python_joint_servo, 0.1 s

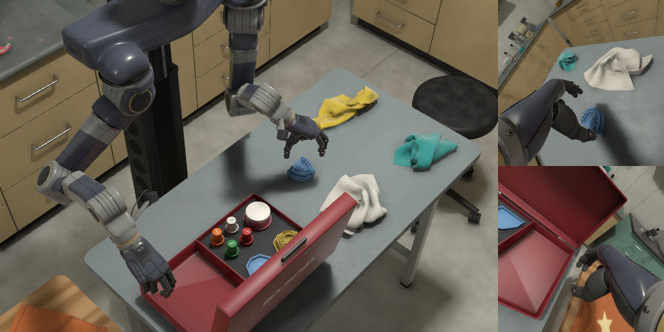R joints 98 51 -67 106 60 -81 -9, 403 -448 972, 0 1 -100, 100 0 0, 38, tips 15 20 124, 24 74 125, 6 73 125, -10 40 66, -22 39 60. L joints -53 8 20 120 -45 -115 60, 367 148 919, 0 0 -100, -63 -78 0, 85, tips 15 3 124, 24 -97 126, 7 -96 125, -10 -40 66, -21 -39 60. Torso joints 604. Base. Camera 1147 -961 2353, -45 50 -74, 74 67 0
right.servo_j([1.715, 0.886, -1.162, 1.845, 1.048, -1.417, -0.159])
right.gripper.move(0.038)
right.move_thumb(0.015, 0.020, 0.124)
right.move_index(0.024, 0.074, 0.125)
right.move_middle(0.006, 0.073, 0.125)
right.move_ring(-0.010, 0.040, 0.066)
right.move_little(-0.022, 0.039, 0.060)
left.servo_j([-0.924, 0.144, 0.343, 2.101, -0.780, -2.009, 1.047])
left.gripper.move(0.085)
left.move_thumb(0.015, 0.003, 0.124)
left.move_index(0.024, -0.097, 0.126)
left.move_middle(0.007, -0.096, 0.125)
left.move_ring(-0.010, -0.040, 0.066)
left.move_little(-0.021, -0.039, 0.060)
torso.move(0.604)
base.move(0.000, 0.000, 0.000)

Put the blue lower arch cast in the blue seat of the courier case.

right.servo_j([1.715, 0.886, -1.162, 1.845, 1.047, -1.416, -0.159])
left.servo_j([-1.222, 0.180, 0.671, 2.082, -0.860, -2.007, 1.071])
left.move_thumb(0.015, 0.004, 0.124)
left.move_index(0.023, -0.097, 0.126)
left.move_middle(0.007, -0.097, 0.125)
